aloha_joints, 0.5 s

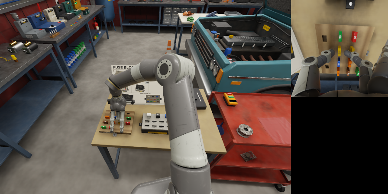R joints 9 47 40 94 -52 62 -138, 614 190 54, -2 0 -100, -96 27 2, 27, tips 0 -26 176, 30 125 157, 0 24 178, -30 124 157. Torso joints 768. Camera 20 140 791, 70 -14 -70, -20 -98 0
[0.165, 0.823, 0.695, 1.637, -0.908, 1.090, -2.410, 0.18, 0.000, -0.026, 0.176, 0.030, 0.125, 0.157, 0.000, 0.024, 0.178, -0.030, 0.124, 0.157, 0.768]

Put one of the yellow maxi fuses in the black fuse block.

[0.166, 0.823, 0.695, 1.638, -0.908, 1.089, -2.410, 0.11, 0.000, -0.021, 0.176, 0.030, 0.125, 0.157, 0.000, 0.019, 0.178, -0.030, 0.125, 0.158, 0.768]
